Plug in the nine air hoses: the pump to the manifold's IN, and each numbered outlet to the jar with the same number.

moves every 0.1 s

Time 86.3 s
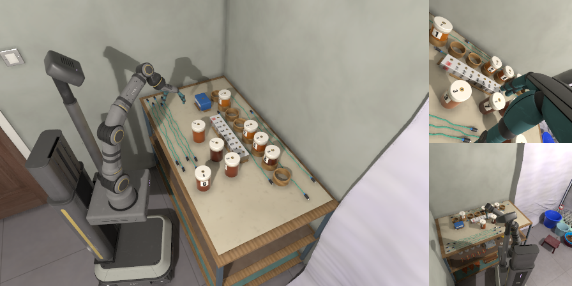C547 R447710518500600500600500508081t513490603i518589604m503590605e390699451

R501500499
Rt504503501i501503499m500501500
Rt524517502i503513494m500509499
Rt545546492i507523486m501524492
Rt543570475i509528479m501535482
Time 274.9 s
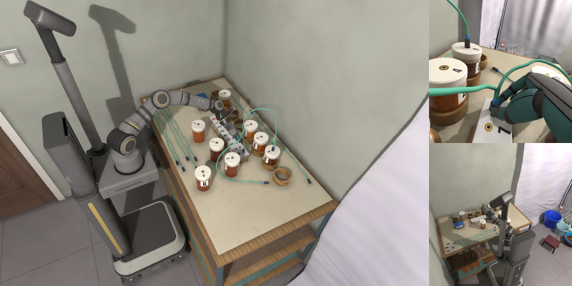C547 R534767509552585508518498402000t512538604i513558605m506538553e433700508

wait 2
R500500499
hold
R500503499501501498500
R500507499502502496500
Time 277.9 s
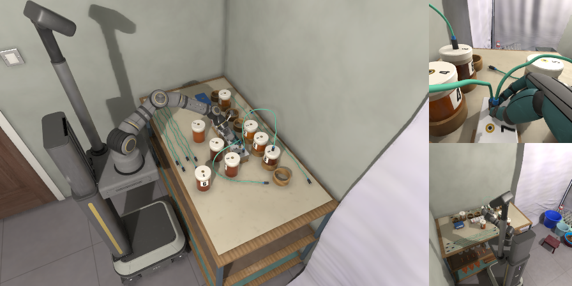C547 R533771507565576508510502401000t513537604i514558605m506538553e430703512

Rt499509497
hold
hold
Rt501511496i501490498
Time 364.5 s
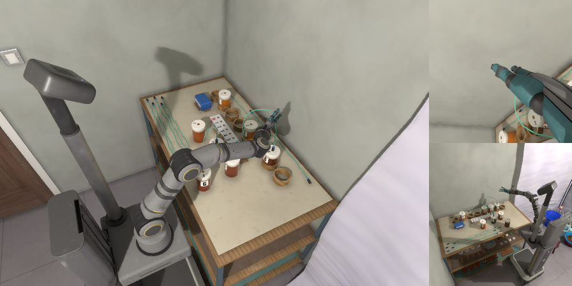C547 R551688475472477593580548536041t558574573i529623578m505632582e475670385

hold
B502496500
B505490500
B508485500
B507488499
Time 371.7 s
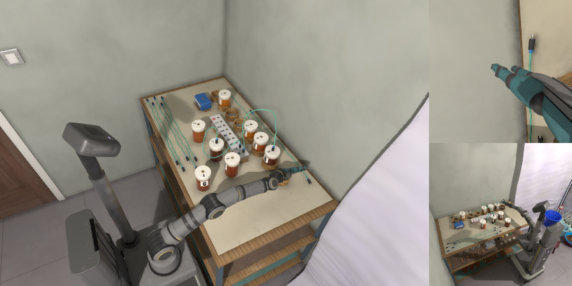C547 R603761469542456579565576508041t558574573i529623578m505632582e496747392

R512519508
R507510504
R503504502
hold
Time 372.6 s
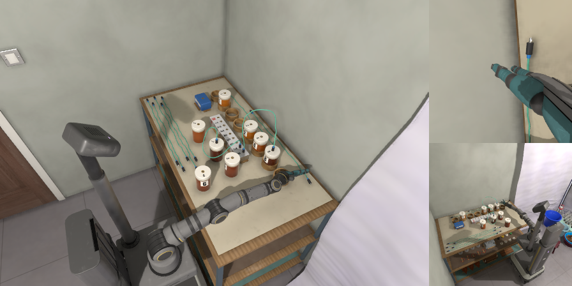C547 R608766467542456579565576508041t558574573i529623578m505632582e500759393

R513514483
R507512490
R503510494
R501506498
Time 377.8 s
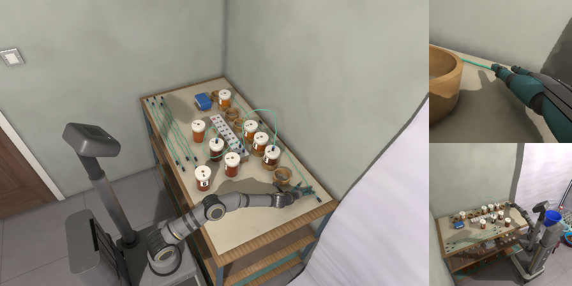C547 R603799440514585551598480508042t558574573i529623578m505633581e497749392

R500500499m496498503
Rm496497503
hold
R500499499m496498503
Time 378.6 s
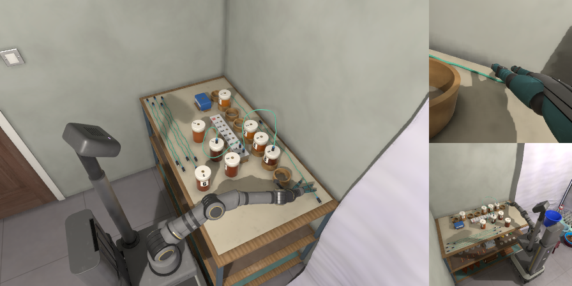C547 R604794440514587547597478511040t558574573i529623578m501630584e497748392

R506487501487494495500m503501498
R506493501488494495500m503502498
R504496501491496495500
R504498500494497496500
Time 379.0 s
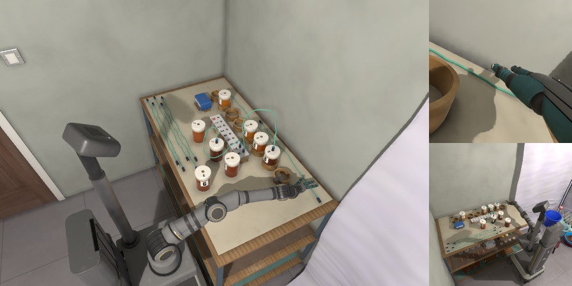C547 R606791440517592536594475521041t558574573i529623578m504632582e499753392

Rm501500500
R501499500499499499500
hold
hold
R500510499
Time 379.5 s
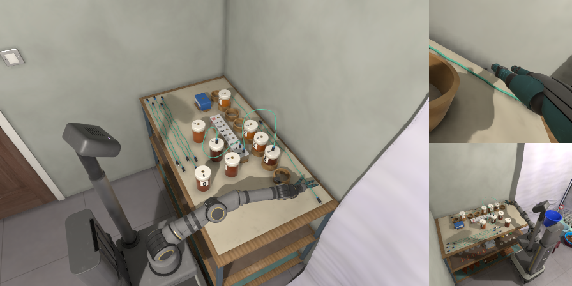C547 R606791440518592534594474522041t558574573i529623578m505632582e499754392

R501520499
R501527499
R501524500
R500518500
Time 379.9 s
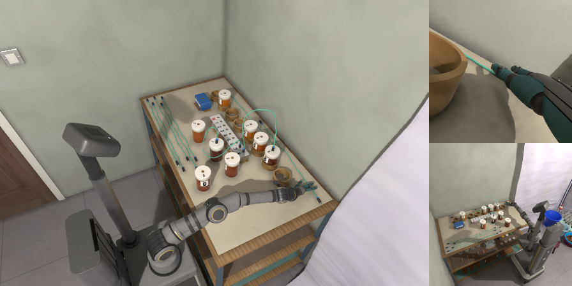C547 R606799440518592534594474522041t558574573i529623578m505632582e500756392

R500512500
R500508499
R500506499
hold
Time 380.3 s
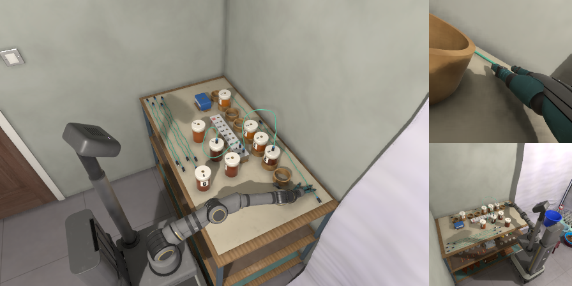C547 R606802440518592534594474522041t558574573i529623578m505632582e500757393

hold
Rm499499501
hold
hold
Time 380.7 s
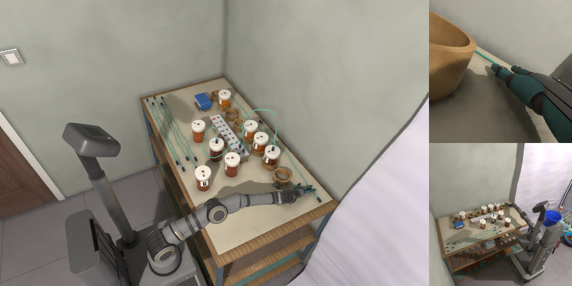C547 R606803440518592534594473522041t558574573i529623578m506632581e500757393

Rm498499502
hold
R497500498
R492500496
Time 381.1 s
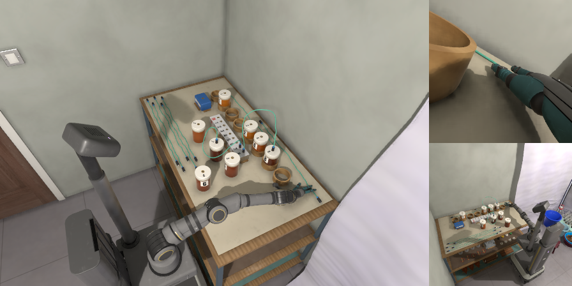C547 R606802440518592534594473522042t558574573i529623578m505633581e500757393

R485500493
R478500490m498497504
R472500487
R467500485m499497504
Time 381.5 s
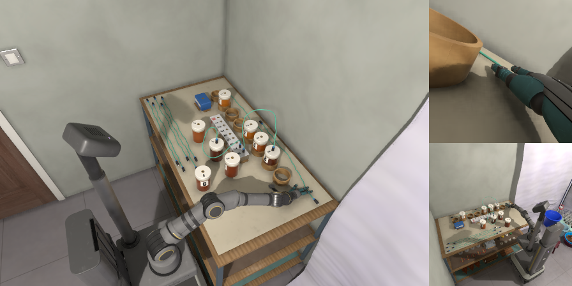C547 R600802437518592535594473522041t558574573i529623578m504633581e495745392

R464501484e483457480
R463501484e485461473
R463501484e486466471
R463501485e482471482
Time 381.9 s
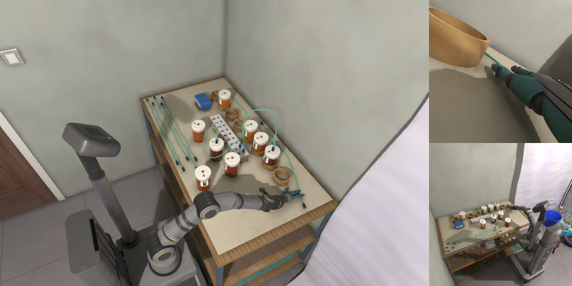C547 R588802432519592535594473522041t558574573i529623578m504632582e490731383

R462502485e475475498
R463502486e472478508
R466501486e474481507
R471501487m499497503e478484504
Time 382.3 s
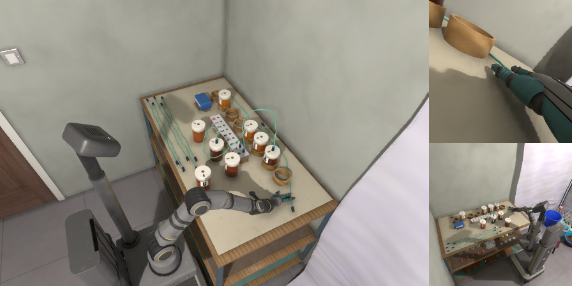C547 R575802427518592535594473523041t558574573i529623578m505632582e481722384

R476501490e483488501
R482501492e487492499
R489501495e493495499
Re497498499
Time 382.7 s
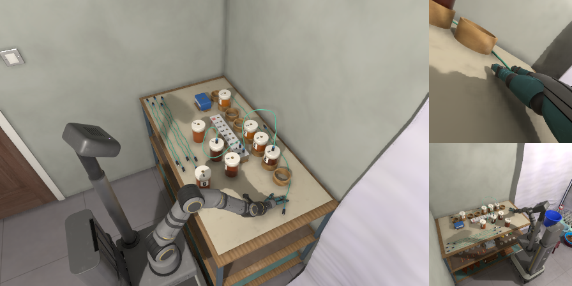C547 R568802424518592535594473522041t558574573i529623578m505631582e476719384

hold
Rm499499502
hold
hold
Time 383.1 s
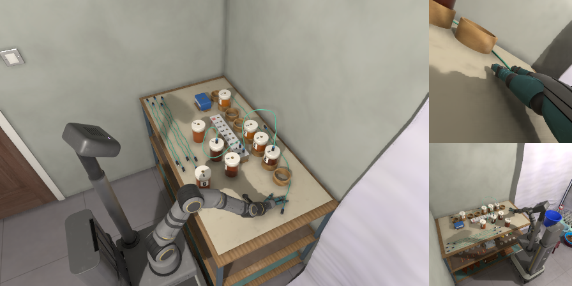C547 R568802424518592534594473522041t558574573i529623578m505632582e476719384

hold
hold
R495500500499501501500m500498503
R489499499499503503500
R480497497498505505500
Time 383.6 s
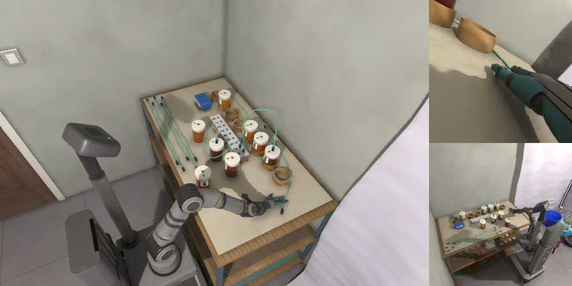C547 R566802424518593533594474522042t558574573i529623578m505633580e475718384

R473495495498506507500
R467494495497507508500m499497505
R464494495497508508500
R463494495497508509500m498497504
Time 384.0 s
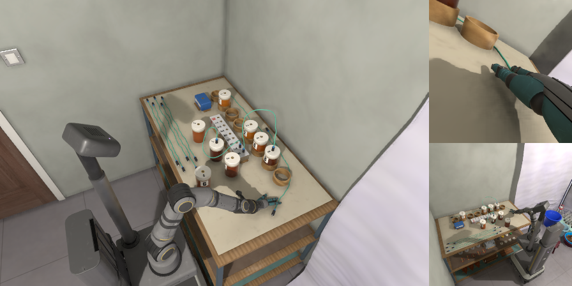C547 R556800422513595530597482515041t558574573i529623578m505632583e467713381

R462494495497508510500
R462493495497509510500
R462493497497509510500
R464494498497508510500
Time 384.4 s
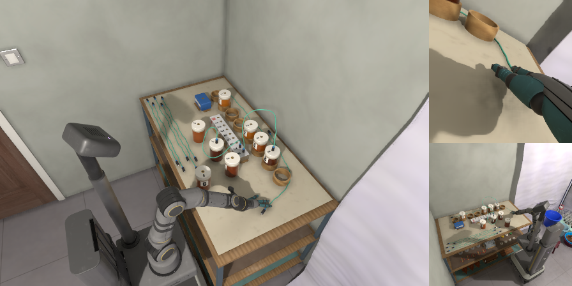C547 R543798420505597526600493505041t558574573i529623578m504631583e459709374

R469495498498507509500m499498502
R475497498498506507500
R481498499499504506500m500499501
R489499499
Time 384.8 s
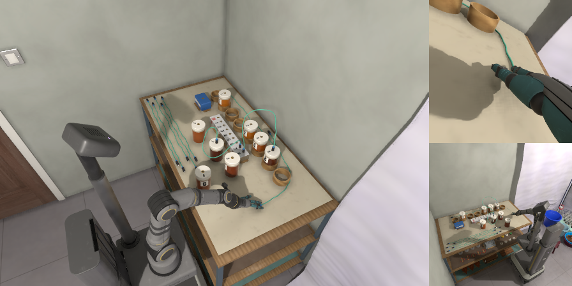C547 R533796420499597523600502497041t558574573i529623578m504631583e454707370

Rm500499501
R499500500
hold
hold
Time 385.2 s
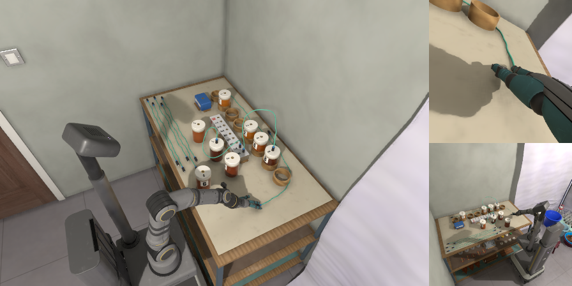C547 R532796419497597523600503497041t558574573i529623578m505632582e453707369

hold
hold
R501501500
R501502501m500499502
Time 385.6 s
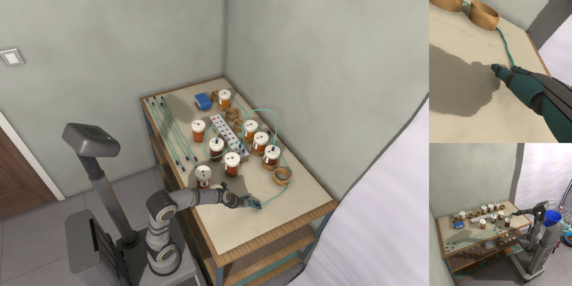C547 R532796419497597523600504497041t558574573i529623578m504632582e453707369

hold
Rm500499502
hold
hold
R502496498
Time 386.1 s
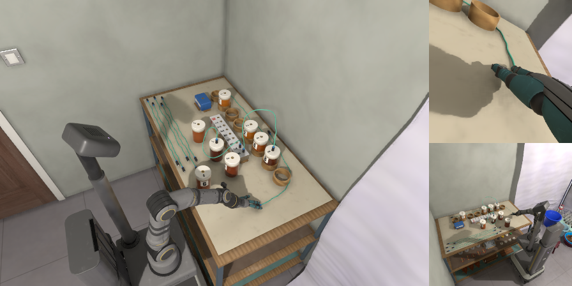C547 R532796420498597523600503496041t558574573i529623578m504633581e453707369

R504490495i499498502m501499502
R508479493i499494507m500499501
R511472492i499491510m500501499
R512470494i499489510
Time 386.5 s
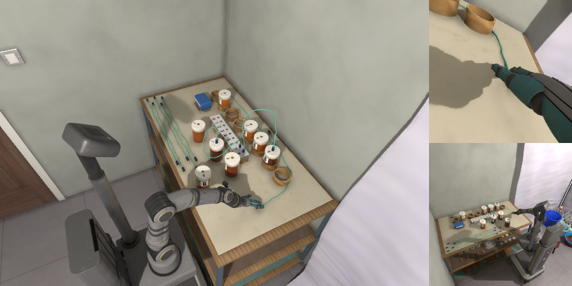C547 R534790418497597523600504497038t558574573i528618584m505630585e451707368

R510475496i498489509
R506484498i498486509
R503492499500501500500i499497502m500499502
Rt499500500i499490506m500494507
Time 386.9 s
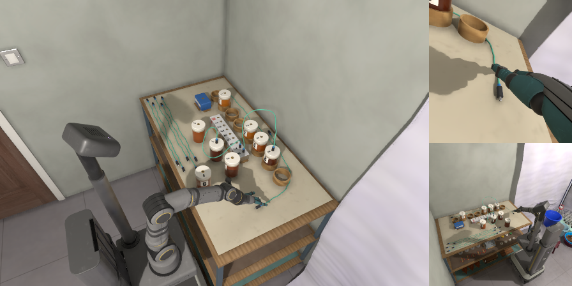C547 R536784417497597523600504496031t558574573i526604595m505632583e450706366

R501500500i498483508m500487513
Rt499501500i497477509m500482516
Rt497502499i497478506m500479515
Ri497480503m500476513
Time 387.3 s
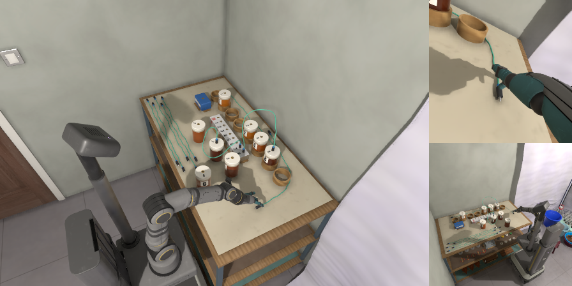C547 R536784417497597523600504496012t557575573i524583603m504614599e450706366

R501500500499499500500t501499500i502517494m500493504
R502501500497498499500
R505502501493496498500
R507504502488494497500
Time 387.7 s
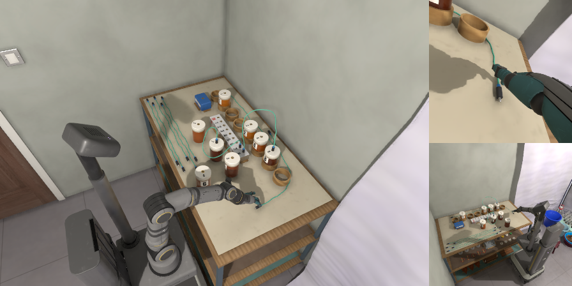C547 R537784417498598520600503498016t557574573i525598598m504606604e451706367

R509505503484492496500
R510506503482491494500
R510507503481491493500
R510508503482492493500
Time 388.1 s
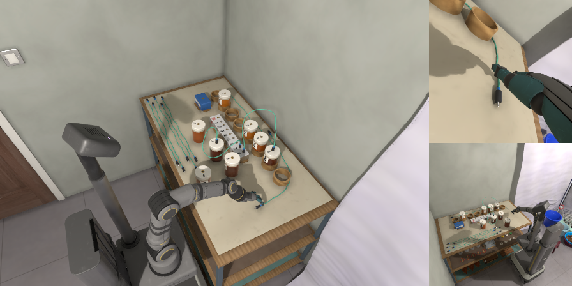C547 R540786417503600500600497508017t558574573i526600597m504607603e455707371

R509511503484493494500e509504517
R507514502487495495500
R505516501490496496500
R503515500494498497500
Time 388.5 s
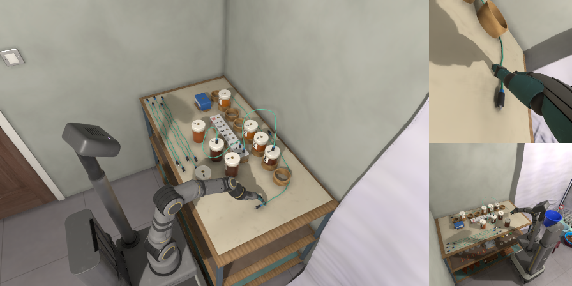C547 R543790418510598483598493516017t558574573i526600597m504607603e458709376

R502512500
R501508500
R500505499500499500500
R498502497500499501500
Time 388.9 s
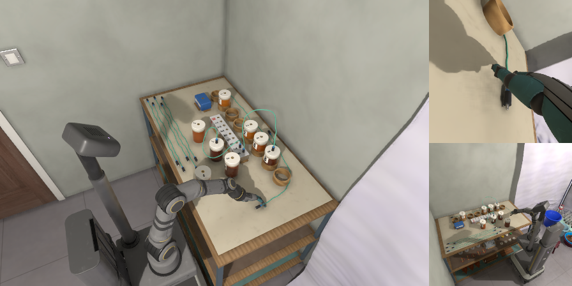C547 R543794418512597481598492517018t558574573i526600597m504607603e459710378

R495500494499498503500
R491499490497496505500
R487497485496493507500
R483496481495492509500
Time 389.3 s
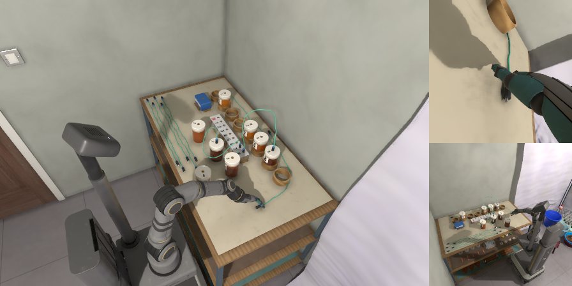C547 R541793415509597479598496522019t558574573i526601597m504609602e458709376

R481495478494491509500i500498501m501497501
R480496476494492509500
R480496475494492508500m501497501
R482497476495493507500m501497501
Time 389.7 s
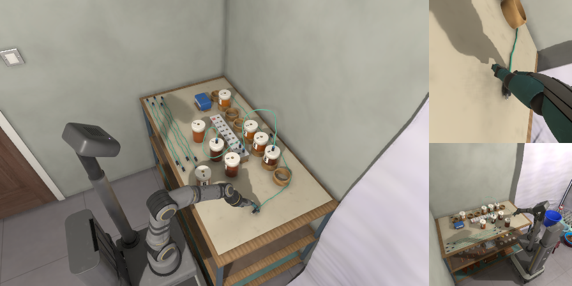C547 R534791407502596473595507532019t558574573i526602596m505609602e452707369

R484498479495494506500i499497501m501496502
R487499483496496505500
R490499487497497504500i499497502m500496502
R494500491i500497502m500495503
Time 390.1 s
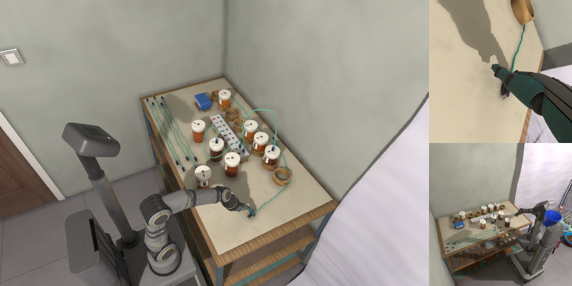C547 R529790401499595469592513537018t558574573i526601596m505608602e448706364

Ri500497502
hold
Rm500495503
Ri500496502
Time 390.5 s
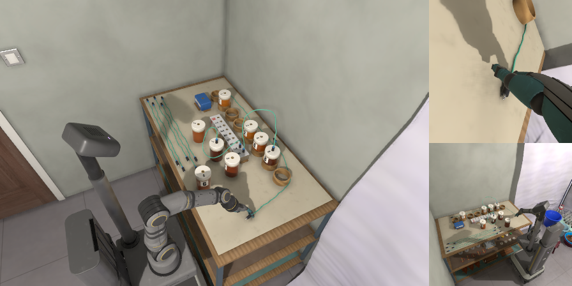C547 R528790400499595468591514538018t558574573i526601597m505608602e447706364

hold
Rm500494503
hold
R501501499
R501495499
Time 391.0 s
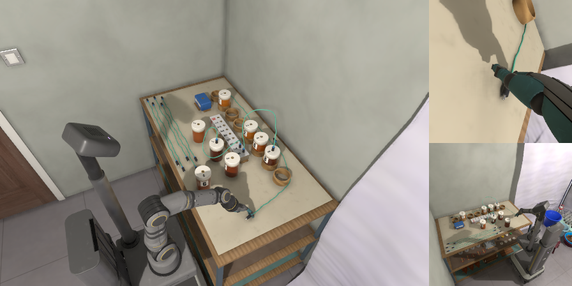C547 R528790400499595468591514538018t558574573i526600597m505608603e447706364

R501486499
R502472500
R502460500i500502499m500501499
R504451501m500504498
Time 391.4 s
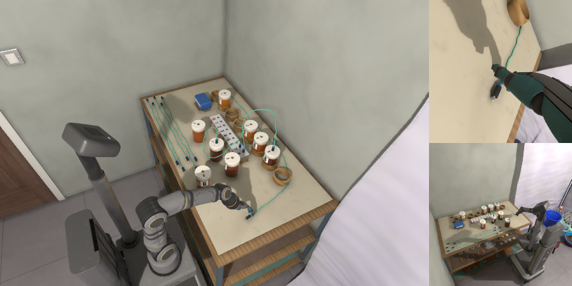C547 R528782400498595468591515538014t558574573i526597599m505603605e445706362

R505448500
R507452500i500502499
R506461500
R505476501
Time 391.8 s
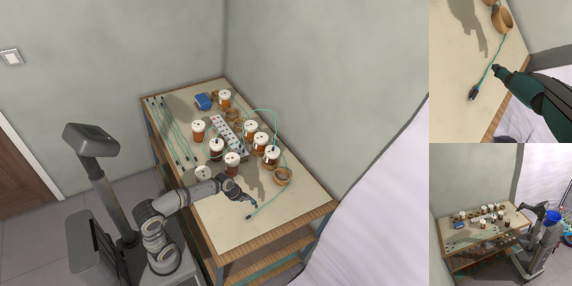C547 R530766400498595468591515538017t558574573i526600597m505606603e443706360

hold
hold
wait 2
R500499499
R500495499e500495500
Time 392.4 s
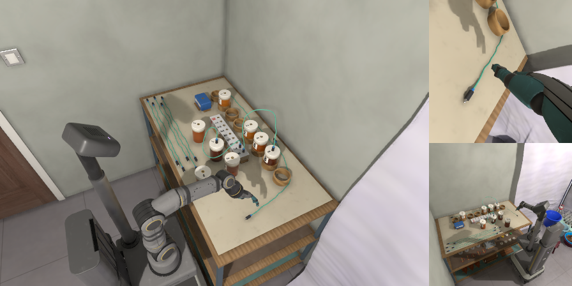C547 R530763400498595468591515538017t558574573i526600597m505606603e443706360

R501489499e500489500
R501482500e501482500
R501476500e501478500
R500470500e500475500
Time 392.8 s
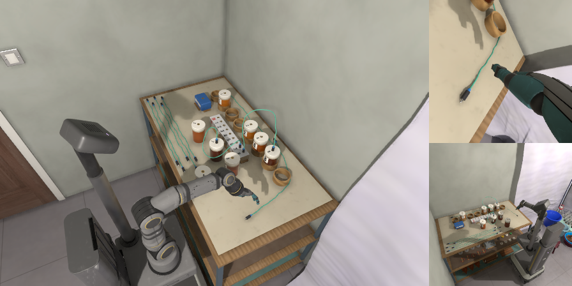C547 R530758400498595468591515538017t558574573i526600597m505606603e443701360

R501468499e500474500
R501470500e500474500
R501473500e501474500
R501474500e501474500
